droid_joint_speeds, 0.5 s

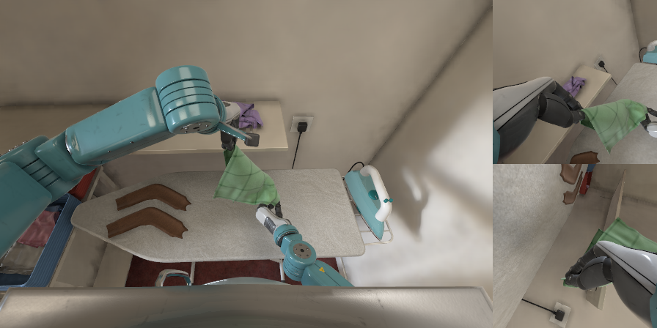R joints -8 13 -40 90 -66 -24 9, 391 -92 1052, 80 -35 -48, 42 91 4, 0, tips 15 41 125, 21 48 125, 8 48 126. L joints 58 22 -64 121 33 -101 64, 410 38 1322, 0 0 -100, -98 21 0, 0, tips 18 -41 124, 22 -50 125, 5 -39 121. Torso joints 651. Base. Head 0 54. Camera 83 0 1698, 58 0 -81, 0 -100 0

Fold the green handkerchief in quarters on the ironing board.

[0.23, 0.48, -0.15, 0.68, 1.47, -0.60, -0.52, 1.00, 0.000, 0.000, 0.000, 0.000, 0.000, 0.000, 0.000, 0.000, 0.000, -0.14, 0.38, -0.02, 0.16, 0.07, 0.39, -0.25, 1.00, 0.000, 0.000, 0.000, 0.000, 0.000, 0.000, 0.000, 0.000, 0.000, -0.002, 0.000, 0.000, 0.000, 0.00, 0.00]
